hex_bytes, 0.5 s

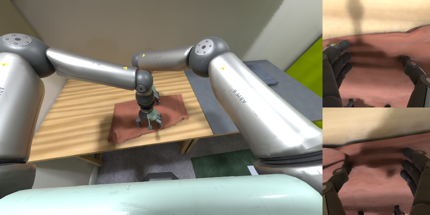R -81 547 475, 0 100 0, 99 0 12, 92, tips 0 -55 145, 23 54 147, 0 54 147, -23 54 147. L -66 548 302, 0 100 -1, -99 0 -12, 92, tips 0 56 145, 23 -54 147, 0 -54 147, -23 -54 147. Base. Head -3 52. Camera 574, 0 79 61, 100 0 0

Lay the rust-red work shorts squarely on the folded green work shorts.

80280382B8008008004448008008008008008008008008008008008008017FE81D80080080043F8008008008008008008008047F3800800800800800800800800
